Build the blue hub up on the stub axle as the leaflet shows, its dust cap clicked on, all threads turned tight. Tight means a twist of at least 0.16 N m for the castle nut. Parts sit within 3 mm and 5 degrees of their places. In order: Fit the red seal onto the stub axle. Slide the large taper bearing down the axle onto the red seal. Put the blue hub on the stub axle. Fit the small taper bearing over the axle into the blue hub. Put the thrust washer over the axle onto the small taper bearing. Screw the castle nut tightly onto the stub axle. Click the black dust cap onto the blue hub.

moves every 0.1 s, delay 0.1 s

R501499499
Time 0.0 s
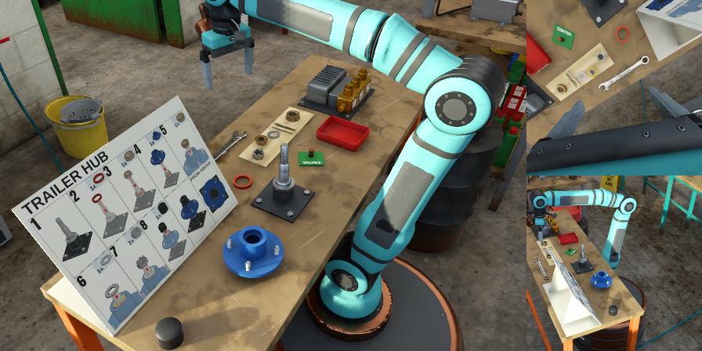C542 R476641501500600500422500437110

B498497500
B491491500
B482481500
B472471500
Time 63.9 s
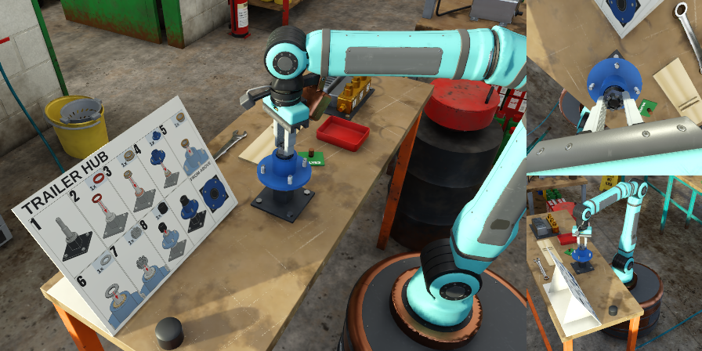C542 R510658452500600500463500593029

hold
hold
hold
hold
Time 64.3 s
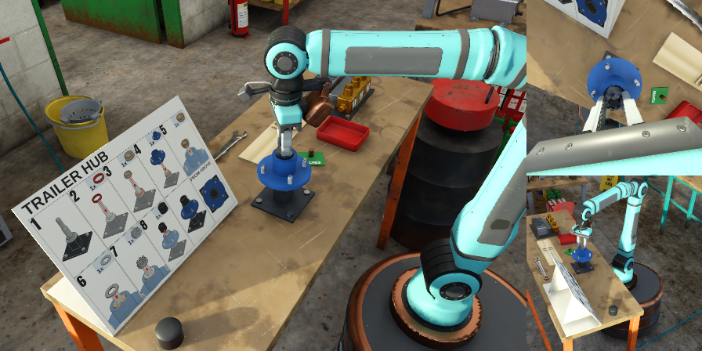C542 R510658452500600500481500598029

R502499500
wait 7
R502499500500500500515
hold
hold
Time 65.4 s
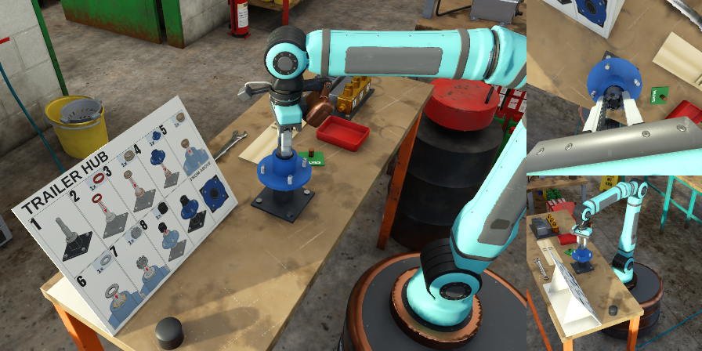C542 R510658452500600500481500598040

hold
R501499499500495500500
R501499500500475500500
R501500501501452500500
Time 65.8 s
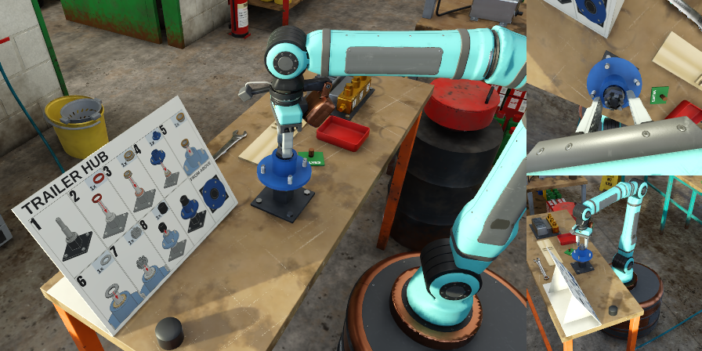C542 R510658452500600500479500598044

R502500501501434500500
R502500501500426501500
R502499500500424500500
R501499500500424500500
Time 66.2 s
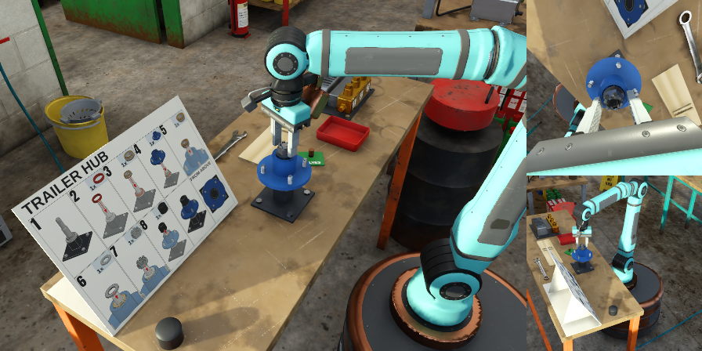C542 R510658452500600500417500556044

R501499499500424500500
R501499499500423500500
R501499499500423501500
R501498500500423501500
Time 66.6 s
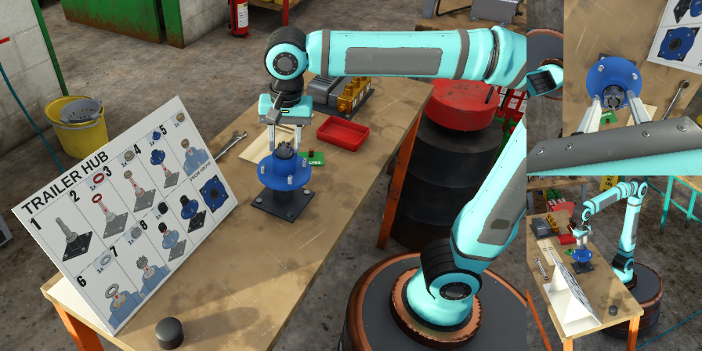C542 R510659452500600500401500486044

R501499500500423501500
R501499500500423500500
R501499500500423500500
R501499500500424500500
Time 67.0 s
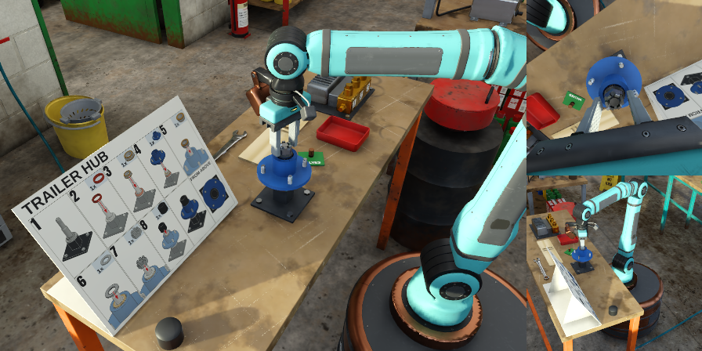C542 R510659452500600500452500412044

R502498500500424500500
R502499500500424501500
R502499499500423501500
R501499499500423500500
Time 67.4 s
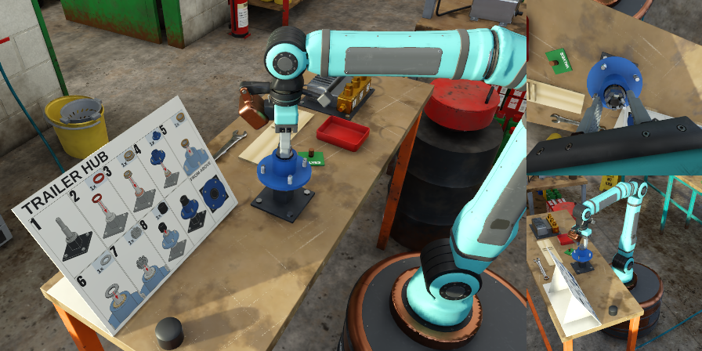C542 R510658452500600500532500405044

R501499499500423500500
R501499500500423500500
R501499500500423500500
R501498500500423500500
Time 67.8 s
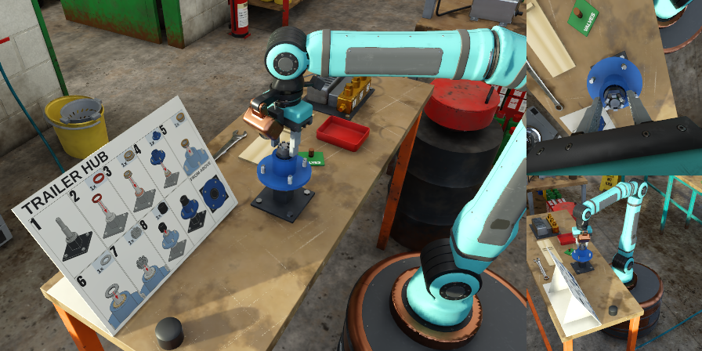C542 R510659452500600500587500451044

R501499500500424500500
R501499500500424500500
R501499500500426500500
R501499499500444500500
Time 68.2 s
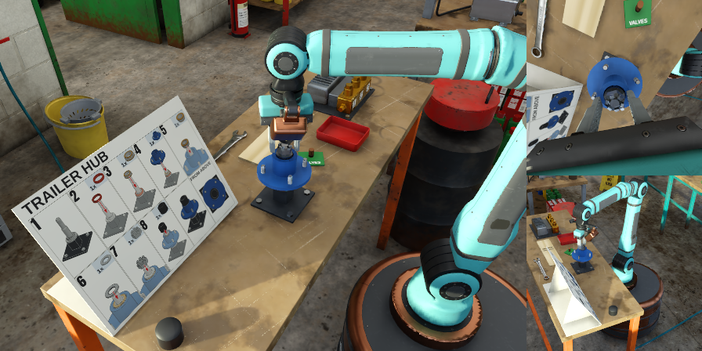C542 R510659452500600500595500531044

R501499499500466500500
hold
hold
hold
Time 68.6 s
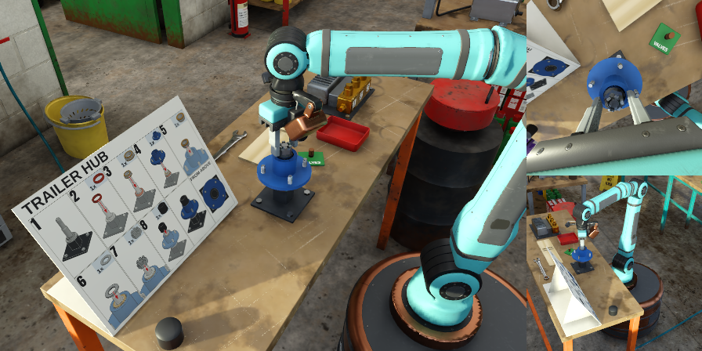C542 R510659452500600500576500565044

hold
R501498500500502500460
R501498500500504500460
R501499500500509500464
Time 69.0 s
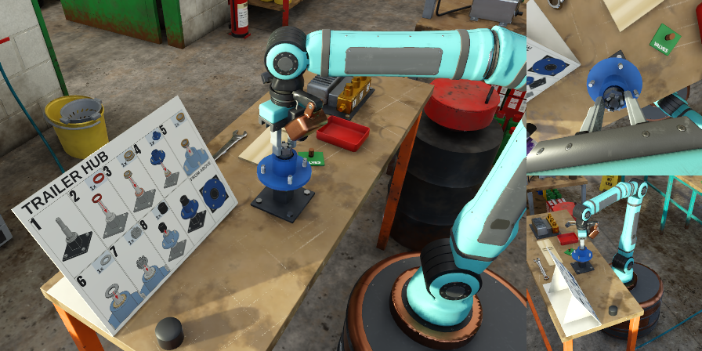C542 R510658452500600500577500564029

R502499500500516500500
R502499500500534500500
R502499500500552500500
R501499500500566500500
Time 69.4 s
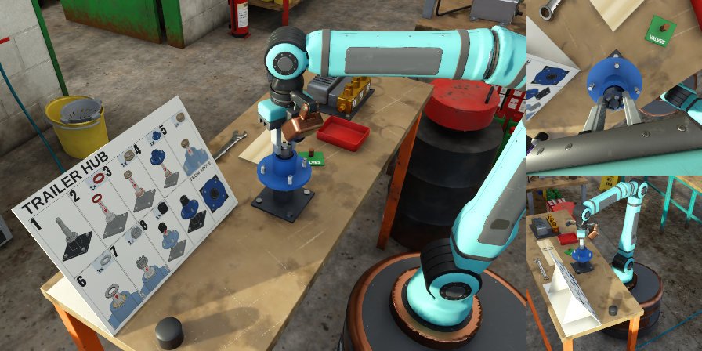C542 R510658452500600500595500532029

R501499500500572500500
R501499500500574500500
R501499500500575500500
R501499500500575500500
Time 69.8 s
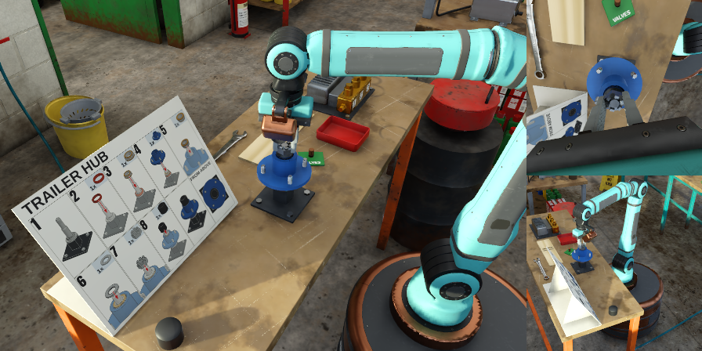C542 R510659452500600500593500463029

R500499500500575500500
R500499500500575500500
R500499500500575500500
R500499500500575500500
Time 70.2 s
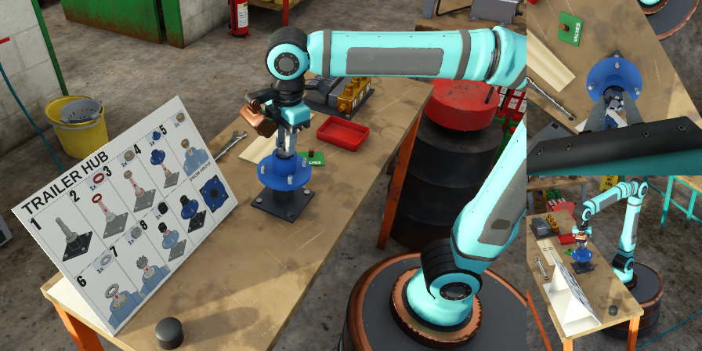C542 R510659452500600500538500407029

R500499500500575500500
R500499501500575500500
R500499501500575500500
R500499501500575500500
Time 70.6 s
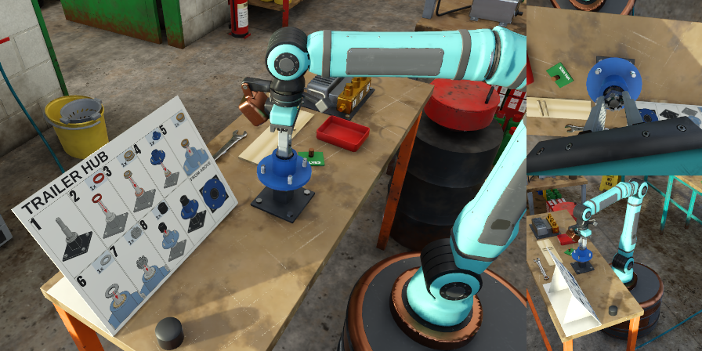C542 R510659452500600500459500409029

R500499501500575500500
R500499501500575500500
R500499502500575500500
R500499502500575500500
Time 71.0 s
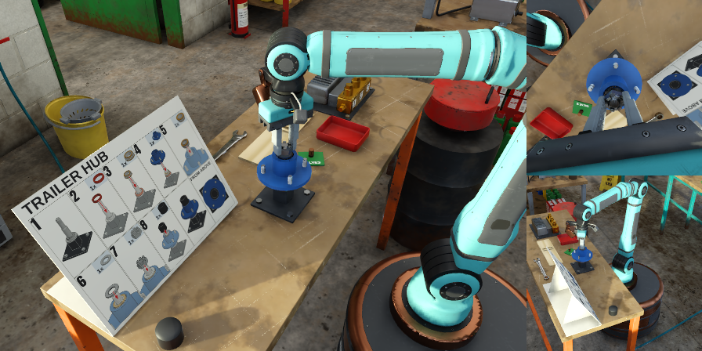C542 R510659452500600500406500467029

R500499502500575500500
R501499502500575500500
R501499502500575500500
R501499502500575500500
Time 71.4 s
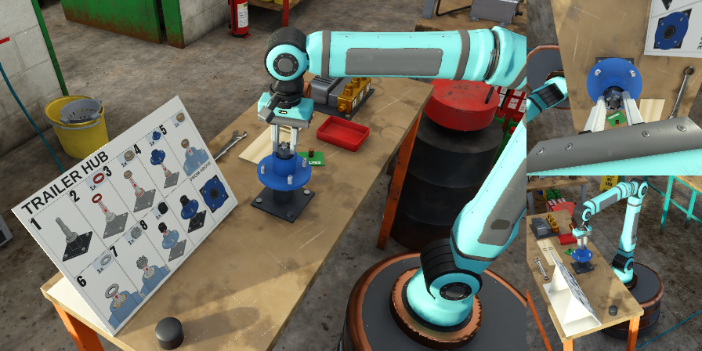C542 R510659452500600500411500546029

R501499502500575500500
R502499502500573500500
R502499502500557500500
hold
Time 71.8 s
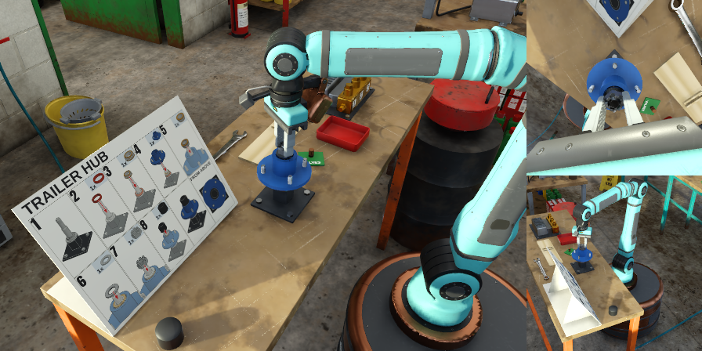C542 R510659452500600500469500595029

R502499501500515500500
hold
hold
hold
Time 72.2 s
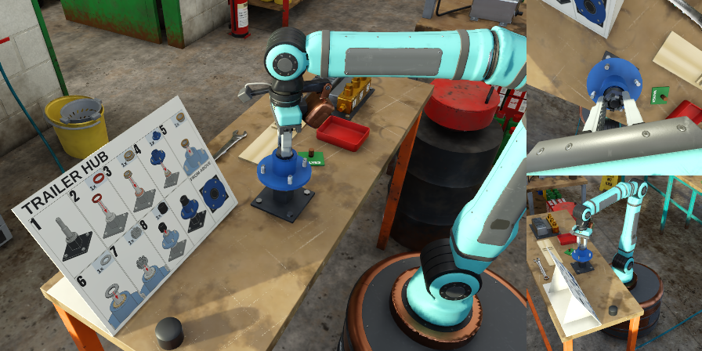C542 R510659452500600500482500598029

R501499500
hold
hold
hold
R501499500500500500500
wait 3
R501499500500500500515
hold
hold
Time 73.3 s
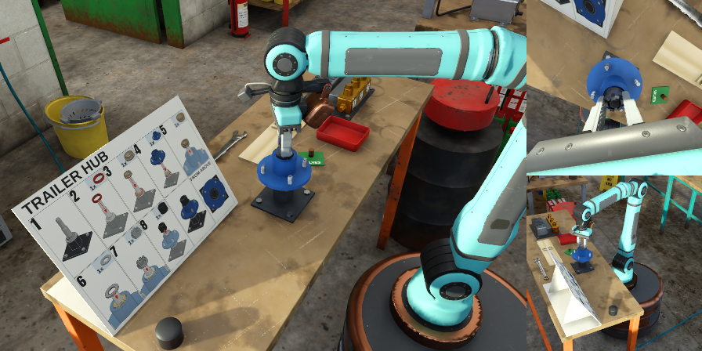C542 R510659452500600500483500598044

hold
R502499499500497500500
R502499500500480501500
R502498500500459501500
R502498501500441501500
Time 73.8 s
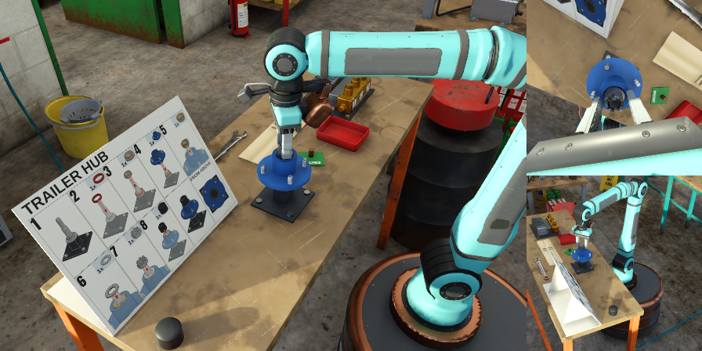C542 R510659452500600500467500595044

R502498501501431500500
R501499500501426500500
R501499500501424500500
R501499499500423500500
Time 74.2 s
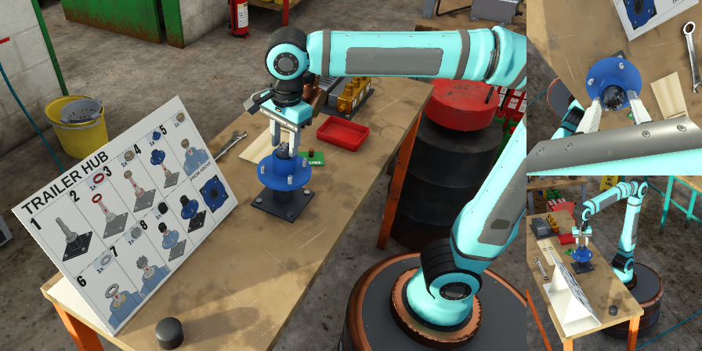C542 R510659452500600500416500554044

R501499500500423500500
R502499500500423500500
R501499500500423500500
R502499500500423500500
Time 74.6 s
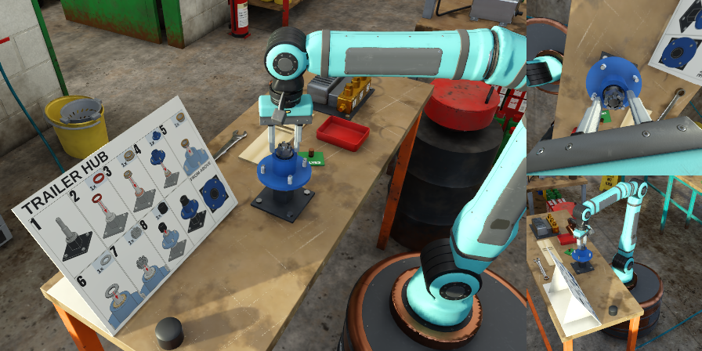C542 R510659452500600500406500465044

R501499499500424501500
R501499499500424501500
R501499499500424501500
R501499500500423500500
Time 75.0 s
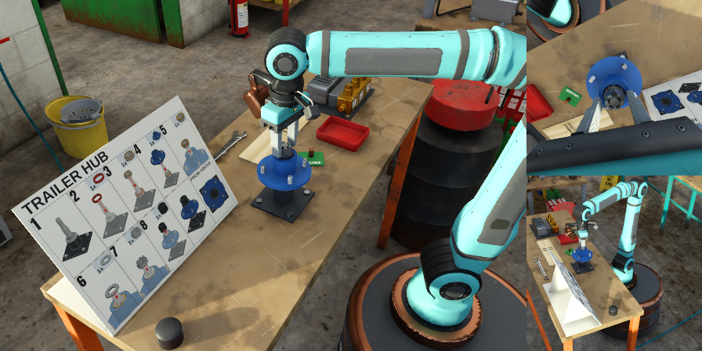C542 R510659452500600500453500412044

R501499500500423500500
R501499500500423500500
R502498500500423500500
R502498500500423500500
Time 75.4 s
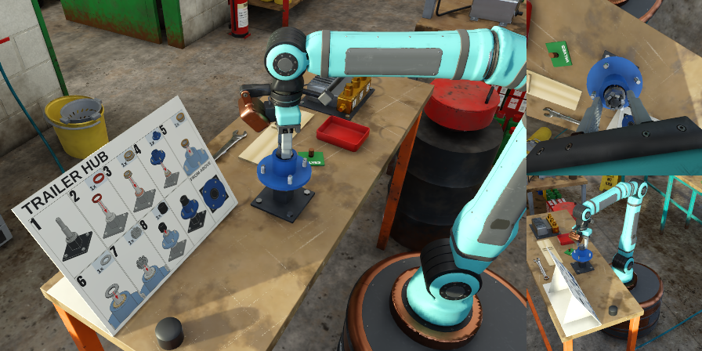C542 R510659452500600500534500406044

R502499500500423500500
R501499500500423500500
R501499499500424500500
R501499499500424500500
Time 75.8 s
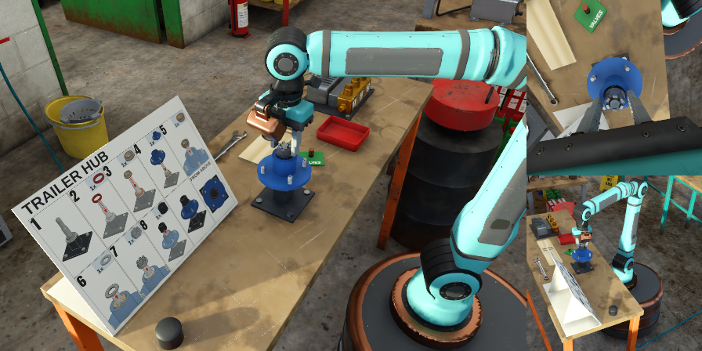C542 R510659452500600500593500462044

R501499499500424500500
R501499500500423500500
R501499500500435500500
R501499500500457500500
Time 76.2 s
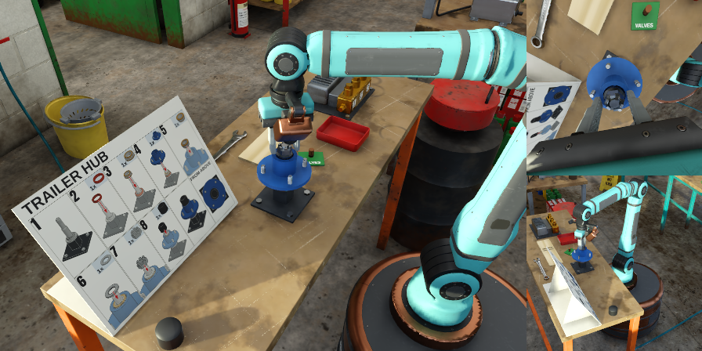C542 R510659452500600500586500550044

hold
hold
hold
hold
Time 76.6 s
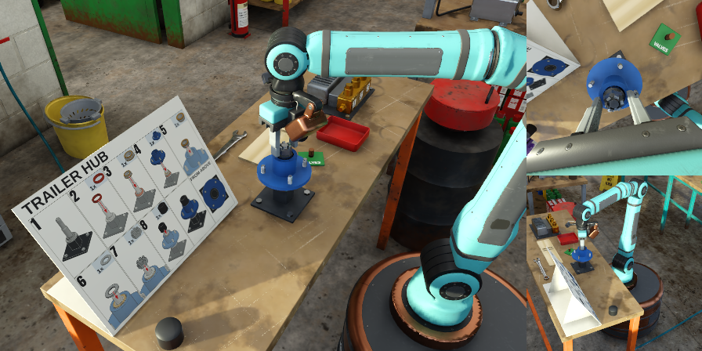C542 R510659452500600500576500565044

R501499500500502500460
R501499500500504500460
R501499500500509500470
R502499500500516500500
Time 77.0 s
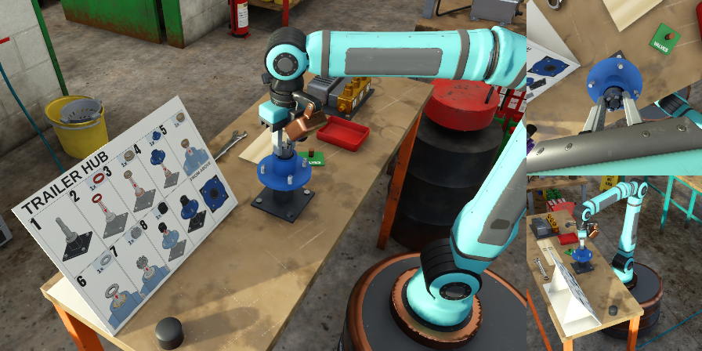C542 R510659452500600500577500564029

R502499500500534500500
R502499500500552500500
R501499500500566500500
R501499500500572500500
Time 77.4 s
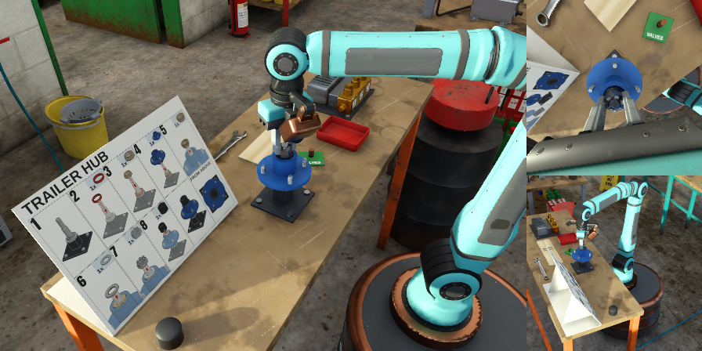C542 R510659452500600500598500522029

R501499500500574500500
R501499500500574500500
R501499500500574500500
R500499500500575500500
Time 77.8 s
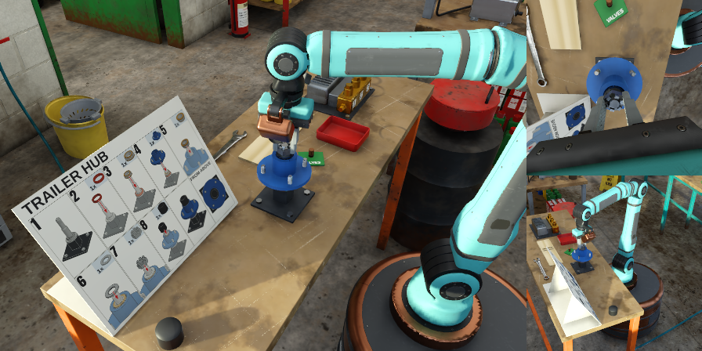C542 R510659452500600500589500454029

R500499500500575500500
R500499500500575500500
R500499500500575500500
R500499500500575500500
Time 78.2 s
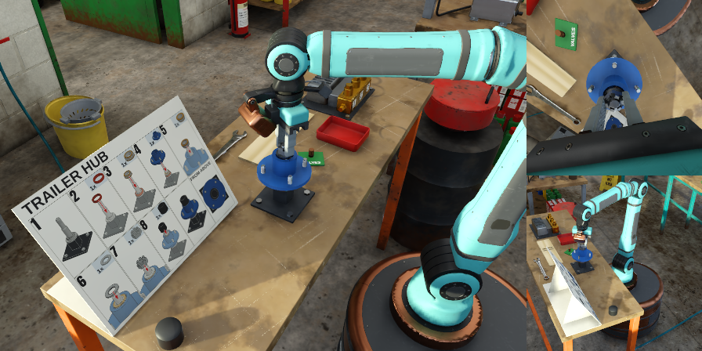C542 R510659452500600500528500404029

R500499501500575500500
R500499501500575500500
R500499501500575500500
R500499501500575500500
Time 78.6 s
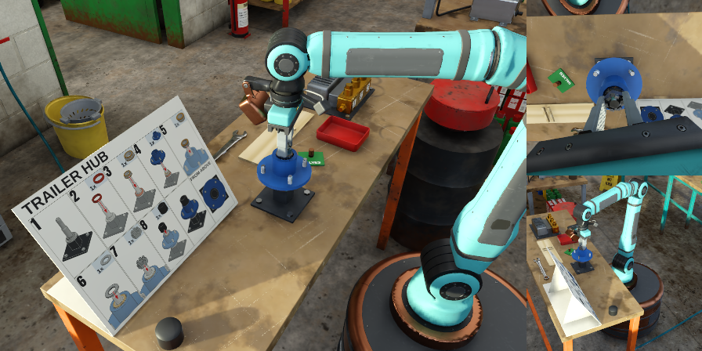C542 R510659452500600500450500414029

R500499501500575500500
R500499502500575500500
R500499502500575500500
R500499502500575500500
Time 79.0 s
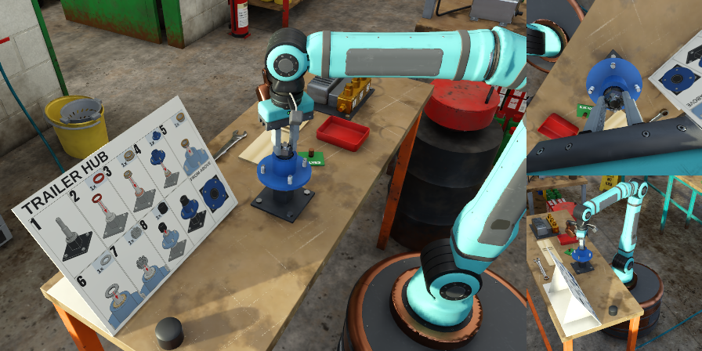C542 R510659452500600500401500487029

R501499502500575500500
R501499502500575500500
R501499502500575500500
R501499502500575500500
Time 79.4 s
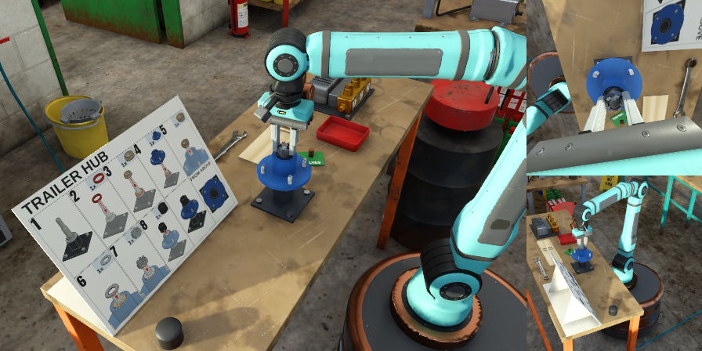C542 R510659452500600500422500563029

R502499502500573500500
R502499502500556500500
R502499501500534500500
R502499501500515500500
